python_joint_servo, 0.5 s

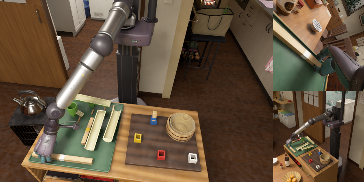R joints 2 98 -39 40 -91 -19 105, 759 -195 27, 1 -26 -97, 100 8 -1, 19, tips 15 27 125, 24 61 126, 6 61 126, -10 40 66, -21 39 60. Torso joints 874. Base. Camera 1071 245 853, -71 -10 -70, -18 98 4
arm.servo_j([0.038, 1.703, -0.683, 0.705, -1.587, -0.336, 1.839])
arm.gripper.move(0.019)
arm.move_thumb(0.015, 0.027, 0.125)
arm.move_index(0.024, 0.061, 0.126)
arm.move_middle(0.006, 0.061, 0.126)
arm.move_ring(-0.010, 0.040, 0.066)
arm.move_little(-0.021, 0.039, 0.060)
torso.move(0.874)
base.move(0.000, 0.000, 0.000)

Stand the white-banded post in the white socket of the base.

arm.servo_j([0.014, 1.636, -0.668, 0.787, -1.567, -0.347, 1.793])
arm.gripper.move(0.001)
arm.move_thumb(0.019, 0.063, 0.110)
arm.move_index(0.021, 0.045, 0.119)
arm.move_middle(0.005, 0.045, 0.118)
arm.move_ring(-0.010, 0.040, 0.061)
arm.move_little(-0.020, 0.040, 0.055)
